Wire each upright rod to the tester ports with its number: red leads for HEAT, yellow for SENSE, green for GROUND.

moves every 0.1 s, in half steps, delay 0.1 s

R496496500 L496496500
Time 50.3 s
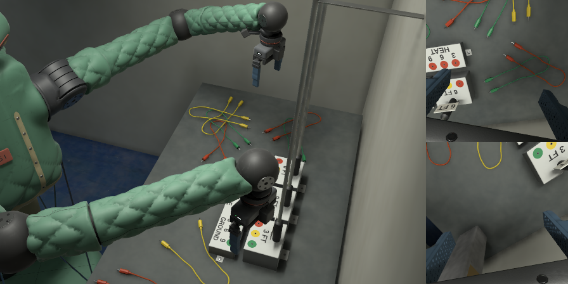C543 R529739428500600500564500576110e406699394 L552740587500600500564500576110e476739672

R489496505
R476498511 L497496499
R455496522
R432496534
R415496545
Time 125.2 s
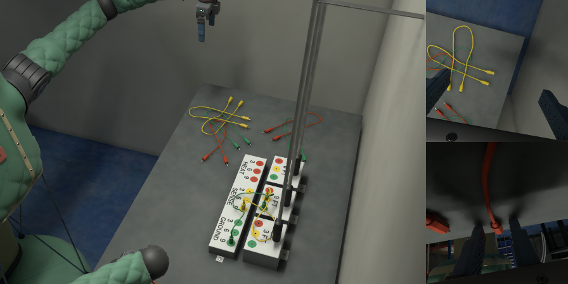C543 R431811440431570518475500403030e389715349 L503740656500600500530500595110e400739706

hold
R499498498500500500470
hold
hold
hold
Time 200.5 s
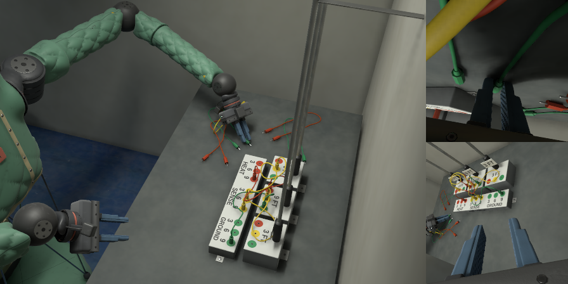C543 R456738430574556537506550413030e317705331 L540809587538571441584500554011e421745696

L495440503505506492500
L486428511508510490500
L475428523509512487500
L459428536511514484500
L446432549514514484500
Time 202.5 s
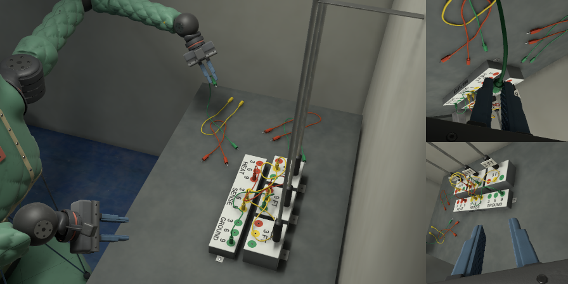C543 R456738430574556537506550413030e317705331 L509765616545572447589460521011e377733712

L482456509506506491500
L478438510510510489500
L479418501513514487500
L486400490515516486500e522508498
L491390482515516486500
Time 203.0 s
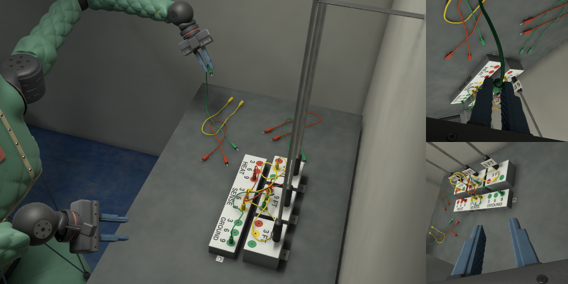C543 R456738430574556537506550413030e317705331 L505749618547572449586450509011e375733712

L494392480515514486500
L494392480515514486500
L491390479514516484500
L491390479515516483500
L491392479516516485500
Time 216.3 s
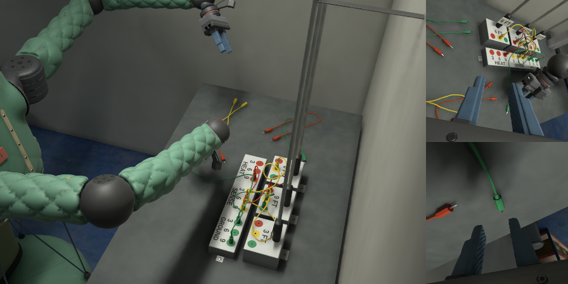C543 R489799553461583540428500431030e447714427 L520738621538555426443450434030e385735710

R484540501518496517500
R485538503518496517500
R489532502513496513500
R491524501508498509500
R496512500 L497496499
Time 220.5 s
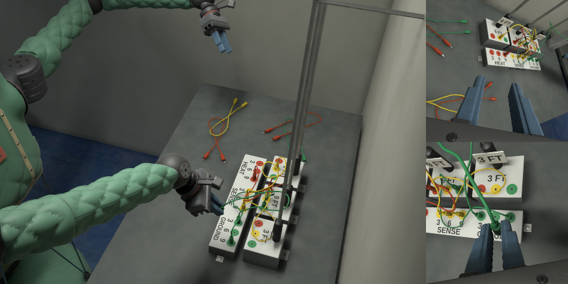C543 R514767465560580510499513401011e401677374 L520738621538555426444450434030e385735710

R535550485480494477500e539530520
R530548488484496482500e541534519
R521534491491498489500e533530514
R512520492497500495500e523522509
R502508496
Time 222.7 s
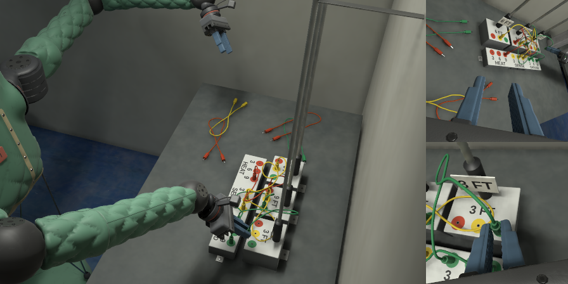C543 R534785463571570502503500400011e415690381 L520738621538556426444450434030e385735710

R506518498e520520513
R501510497
R497506499
R496508500
R497508499
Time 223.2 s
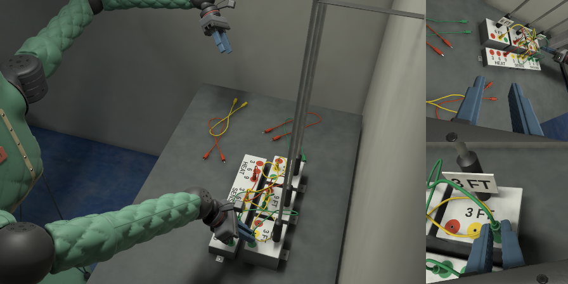C543 R535790463572570502503499400011e417693381 L520738621538555426444450434030e385735710

R499508498
R499512498
R497510499
hold
hold
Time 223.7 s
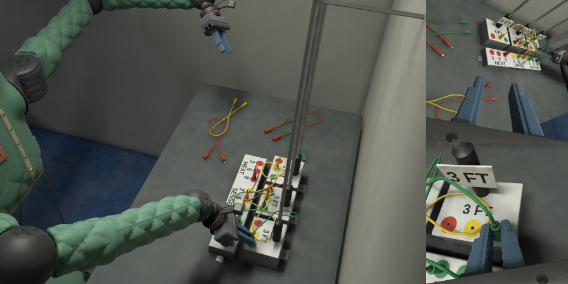C543 R535792463572569502503499400011e417695381 L520738621538555426444450434030e385735710

hold
R499506498499500503500
R499512498
R500514500499500503500e515506516
R500518500500500504500
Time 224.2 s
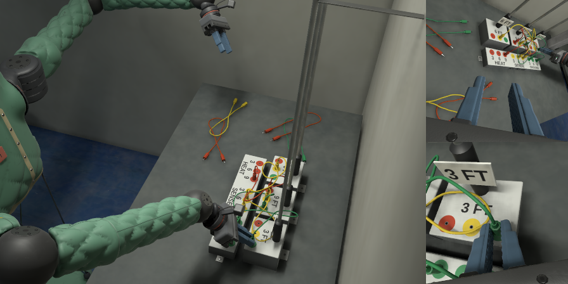C543 R535793463571570501503499400011e418695381 L520738621538555426443450434030e385735710

R500524500
R499528498500500507500
R499530498
hold
hold
hold
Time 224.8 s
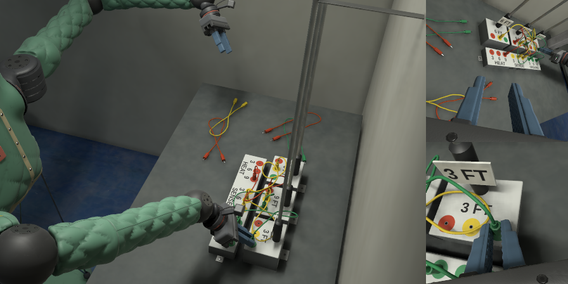C543 R535793463571570501503499400011e418695382 L520738621538555426443450434030e386735710

R499516498500500504500
R497506499501500502500
R497498499500500500500e508500509
R497494499499500498500e508500509
Re508502509
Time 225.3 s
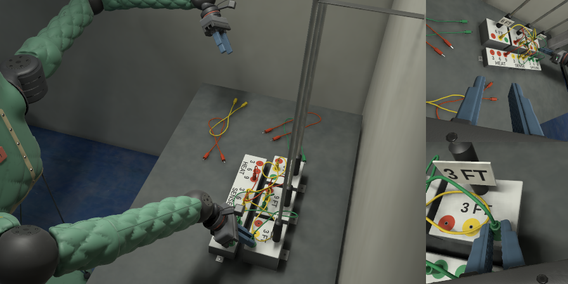C543 R535793463571570501503499400011e418695381 L520738621538556426444450434030e386735710

hold
hold
hold
R497496499502500499511
hold
R497496499
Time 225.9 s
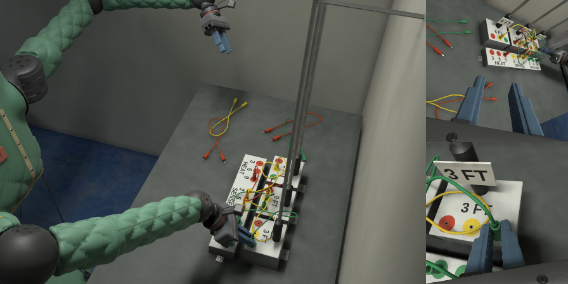C543 R535793463571570502503500400022e418694381 L520738621538555426444450434030e385735710

hold
hold
R492492498 L497500499503500498500
R483484499 L498504501508502497500
R468468499 L500510504513504494500
R456454498e479472490 L502518506520506490500
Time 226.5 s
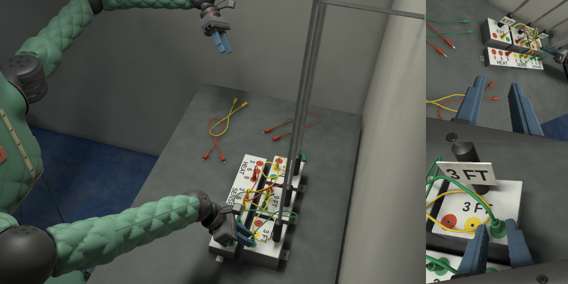C543 R533791463571570502503500400022e415693379 L520739621538558428442454433030e386735710

R443438496502500499500e467460486 L501524509526510488500
R436428496504500500500e457460478 L503530512532512487500
R436420496509500499500e449464469 L505532511535512487500
R436414496513500499508e444466465 L505534511535512487500
R436418489515500497500e438474459 L505534511534514490500
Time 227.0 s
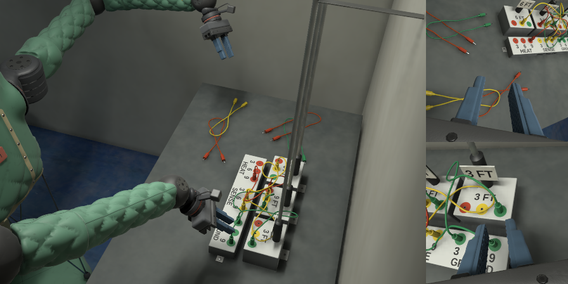C543 R517772463572569505503504400022e400681370 L522747624539571442431480430030e388735709

R432420482517500496500e429482453 L504534514535516492500
R426434469518500498500e419494445 L506532513535516492500
R420446461518500498500e413504439 L503532512535516492500
R415454452517498496500e405514437 L503534512533518493500
R412458447518498498500e397520436 L506534513534518494500
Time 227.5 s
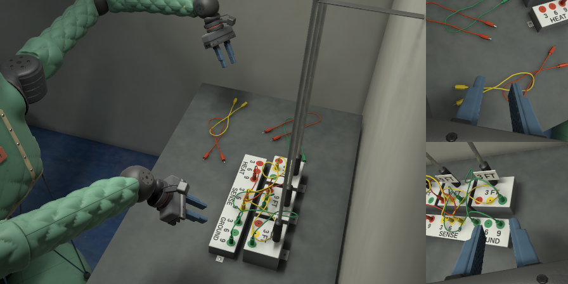C543 R495753454575564517503522402030e374680353 L524759629538585463419510442030e393735708

R413460446516500499500e394524442 L505532511533518496500
R414456448516500499500e390526447 L503534512534518497500
R414454448518498498500e383532451 L504534514535520499500
R416452447519498500500e381538455 L506532513533520500500
R417456449517498501500e385546462 L506534513534520502500
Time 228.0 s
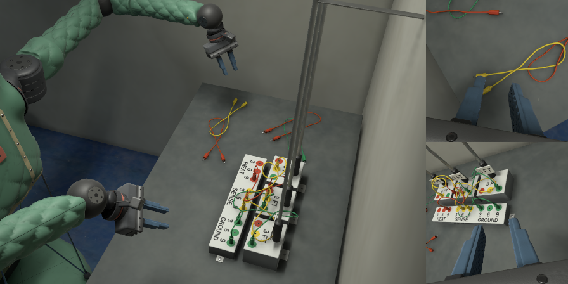C543 R474743441575560527505536407030e340688338 L525768632535592483412526461030e399735706

R422460453516498499500e394554468 L503534512533520503500
R437474462514500500500e418564472 L505534511532520506500
R454490473513500501500e445564478 L504534514532520506500
R474504481510498501500e470548486 L506536513532522506500
R487508491 L506532513531520508500
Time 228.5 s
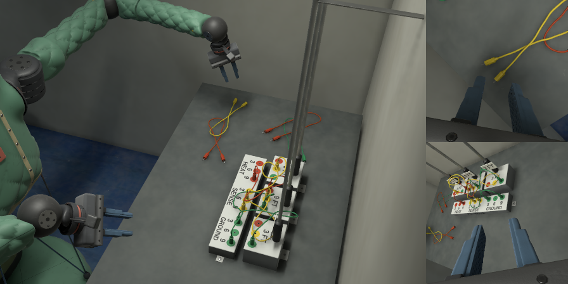C543 R457736431575556535505548413030e318705331 L527778636530595505405531489030e407736703

R493506497503500501500 L504532514533520510500
L503534512533522510500
L503532512531520511500
L505530511529520512500
L503530508529520515500
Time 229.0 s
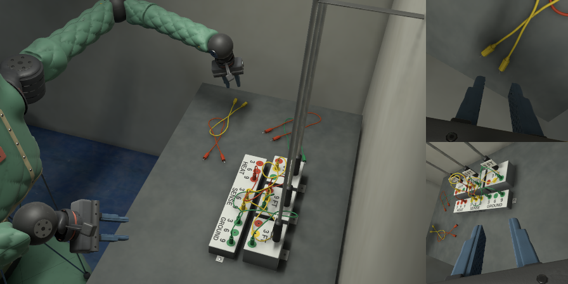C543 R456737430575556537505550413030e317706330 L529788639524593528403520516030e415738699

L502530506529518515500
L499526503526516514500
L498518501519512511500
L497510499513508509500
L497506499509506506500
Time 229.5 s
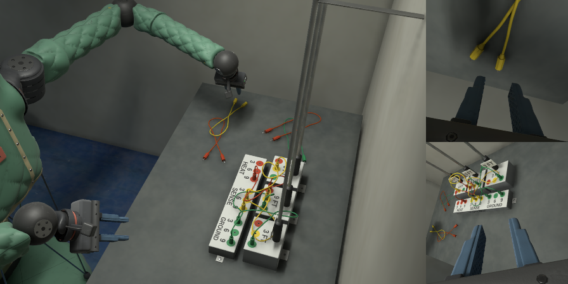C543 R456737430575556537505550413030e317706330 L530796641518588545406502533030e422741696

hold
hold
hold
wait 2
L495496496
hold
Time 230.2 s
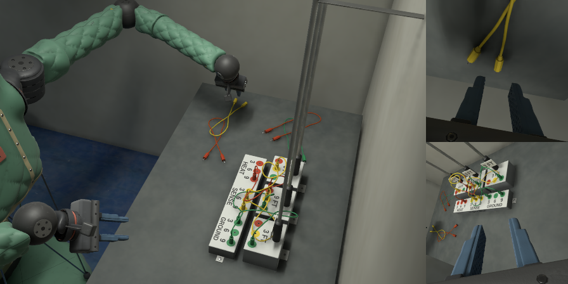C543 R456737430575556537505550413030e317706330 L530797641517587547406500535030e423741695

hold
hold
L498502501504500500500
L500510504509498496500
L504520509516496495500
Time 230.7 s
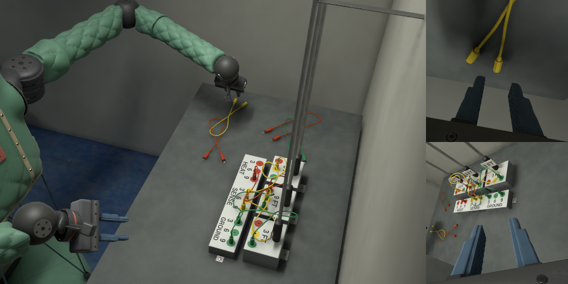C543 R456737430575556537505550413030e317706330 L530798641518585550406500534030e423741695

L504528514522494493500
L503534515523494492500
L503536515522494490500e525512484
L502530511517496494500e524508485
L500520504511498495500
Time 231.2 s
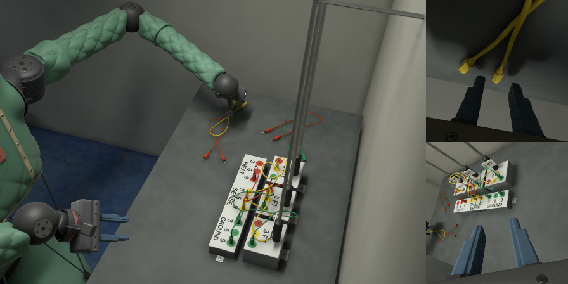C543 R456738430575556537505550413030e317706330 L531808645520573566404500529030e428744692

L499512503
L498504501502500499500
L497500499
hold
L497496499500500500469
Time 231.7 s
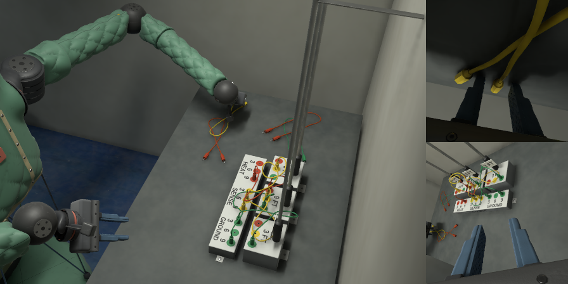C543 R456737430575556537505550413030e317706330 L531811646520571568404500529030e428745691

hold
hold
hold
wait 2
L499486498
L499476498
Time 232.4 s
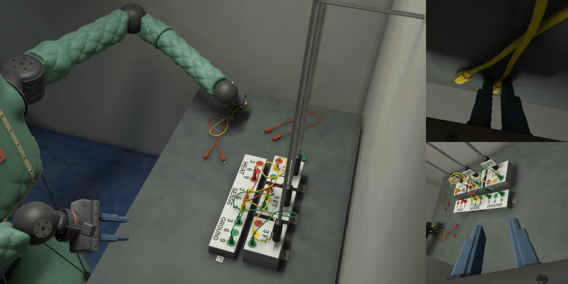C543 R456737430575556537505550413030e317706330 L531810646520571568404500529011e428745691

L496460498498498497500
L495444496497496495500
L490432485495496492500
L483428470491494487500
L473430453490492485500
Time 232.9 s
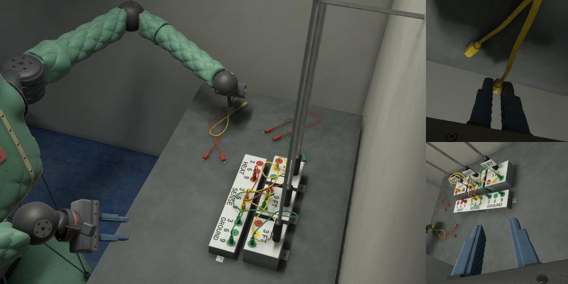C543 R456737430575556537505550413030e317706330 L530797643522572565404506526011e426742693

L464432437488492484500
L461436428488492484500
L459440424488492484500
L460446431490492488500
L465454442491494489500e524490485
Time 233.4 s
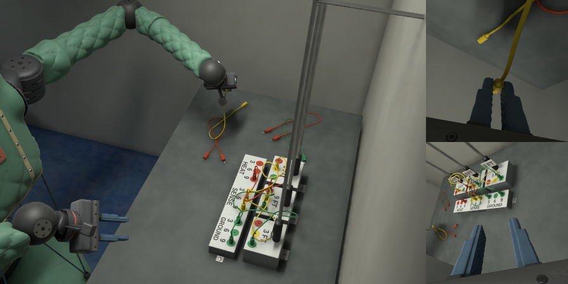C543 R456737430575556537505550413030e317706330 L520780625529575559404523517011e427740692

L474464455493496493500
L483476473495498496500
L491490487496498498500
L497494495
hold
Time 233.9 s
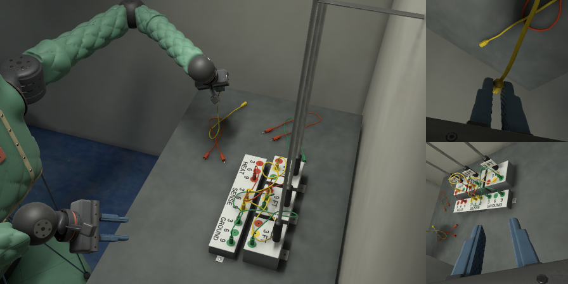C543 R456737430575556537505550413030e317706330 L515774617531577556405529513011e429739691

hold
L492490491499500498500
L486480478497498495500
L478468462493496493500
L470458450492494491500
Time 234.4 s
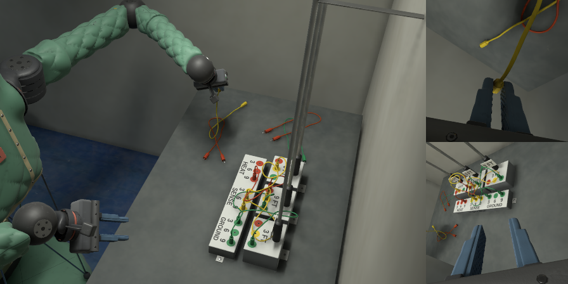C543 R456737430575556537505550413030e317706330 L514772613532577555406532511011e430738690

Re507498500 L472448449491494489500e526476481
L475442454489494490500e521458484
L477432460489492490500e519454485
L480420465488492489500e516450485
L486406471485492488500e510446489
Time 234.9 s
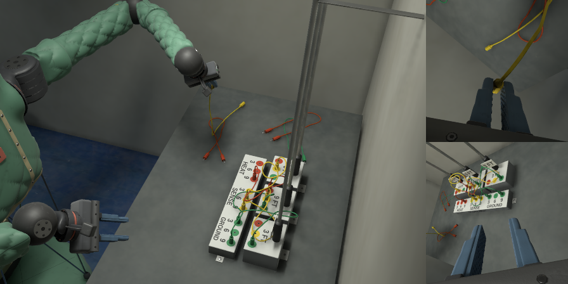C543 R456737430575556537505550413030e317706330 L507757601537579549409541502011e434728687

L488394477484490486500e505440490
L490392480484490486500e506444487
L491392482485492488500e504446488
L491392482484492489500e503446486
L491388482482490487500e504444483
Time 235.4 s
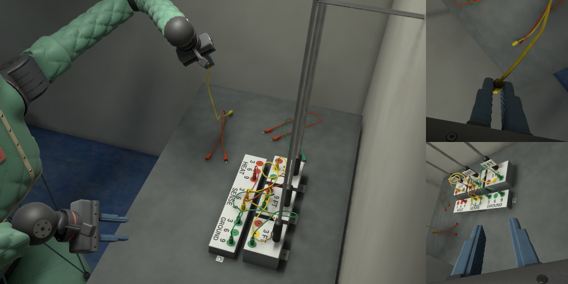C543 R456737430575556537505550413030e317706330 L505728595542581541415551488011e434713685

L491390482484490489500e505446482
L491394479484490489500e506446480
L490400473484490489500e505442478
L484416460484490489500e504438476
L477440446484492489500e500432474
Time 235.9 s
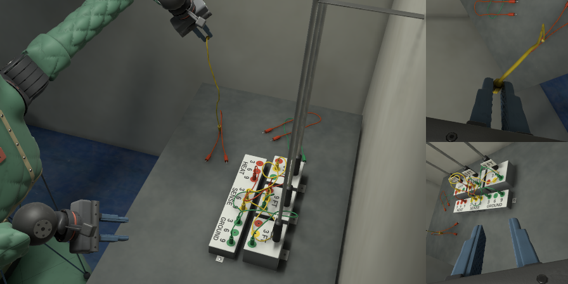C543 R456737430575556537505550413030e317706330 L502700589547582532422556471011e434697681

L471468428484492489500e495422470
L465488413482490490500e504428462
L463502405482490490500e520448454
L461508399483492492500e533458448
L461508399481492493500e535460444
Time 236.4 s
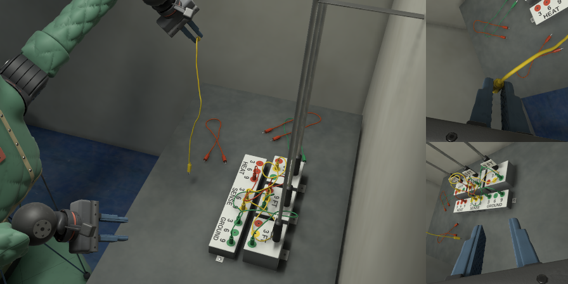C543 R456738430575556537505550413030e317706331 L493696563553582522432557454011e436680670

L460508400478490492500e536460441
L461510402480490491500e535460437
L461512402481492493500e535462432
L465520413480492494500e533474441
L471532428480492494500e531486452
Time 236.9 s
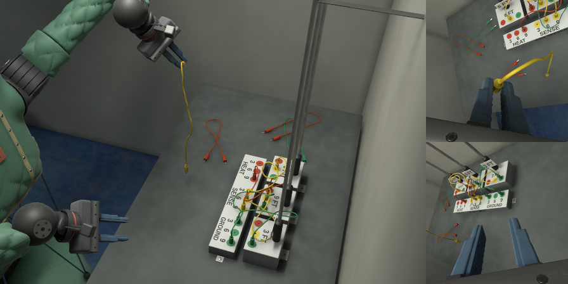C543 R456738430575556537505550413030e317706331 L484699538557581514440552440011e444669654

L479554452481492496500
L491574470480492494500e538538485
L506588487480492494500
L521594499481490496500
L534594502481490496500
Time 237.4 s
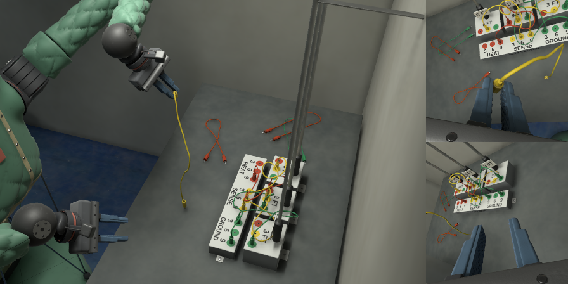C543 R456738430575556537505550413030e317705331 L482718528561579504448543426011e452678652

L547592499478492495500e523562514
L556588498478492495500e520560513
L558586498481492496500e523562509
L561584499481492496500e522562508
L561584499479492497500e519560504
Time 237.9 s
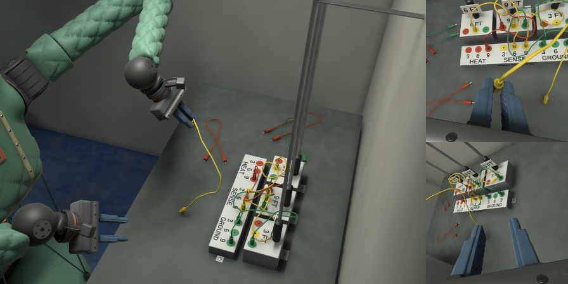C543 R456738430575556537505550414030e317706330 L498746526564577493457528414011e457694656

L563584498479492497500
L563586498479492497500
L560584497479492497500
L560582497479492497500e516556499
L554576496480494499500e514546496
